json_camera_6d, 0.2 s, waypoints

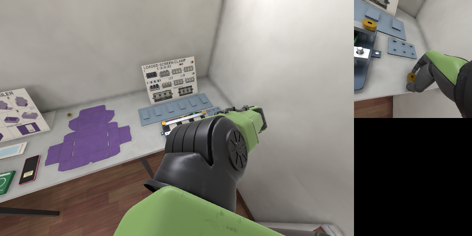R 351 35 968, 0 61 79, 19 -78 60, 22, tips 15 21 124, 15 73 126, 6 44 74, -10 41 66. Base. Head -68 53. Camera 807, 0 -61 -79
{"arm": {"position": [0.351, 0.035, 0.968], "rotation": [-0.982, -0.151, 0.116, 0.191, -0.779, 0.597], "gripper": 0.022, "thumb": [0.015, 0.021, 0.124], "index": [0.015, 0.073, 0.126], "middle": [0.006, 0.044, 0.074], "ring": [-0.010, 0.041, 0.066]}, "base": [0.000, 0.000, 0.000], "head": [-1.191, 0.918]}

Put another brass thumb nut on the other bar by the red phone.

{"arm": {"position": [0.351, 0.035, 0.968], "rotation": [-0.982, -0.152, 0.116, 0.191, -0.779, 0.597], "gripper": 0.013, "thumb": [0.015, 0.026, 0.124], "index": [0.015, 0.067, 0.126], "middle": [0.006, 0.044, 0.074], "ring": [-0.010, 0.041, 0.066]}, "base": [0.000, 0.000, 0.000], "head": [-1.188, 0.918]}
